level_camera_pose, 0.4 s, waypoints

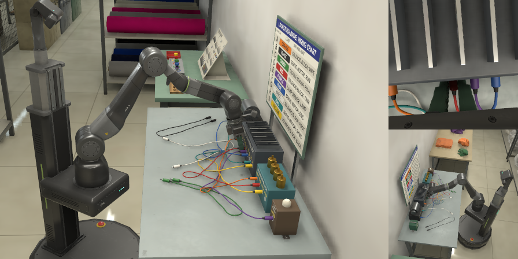R 251 865 1650, 29 96 2, 8 0 -100, 12. Base. Camera 921, 2 43 90, 100 -5 0
R563716662529596502508500400012 B500500500

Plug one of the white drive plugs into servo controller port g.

R562715663529596502508500400021
